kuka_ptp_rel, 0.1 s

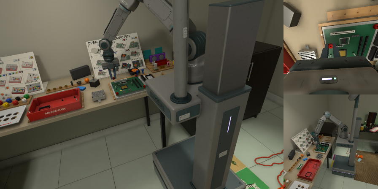R joints -20 45 29 102 -32 40 -111, 448 361 81, 0 -1 -100, -5 -100 1, 14. Torso joints 538. Base. Camera -582 492 544, 81 -25 -52, -35 -93 -11

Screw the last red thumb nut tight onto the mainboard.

PTP_REL {A1 1.42, A2 1.01, A3 2.53, A4 0.25, A5 -2.75, A6 0.36, A7 -8.41}
GRIP(0.3)
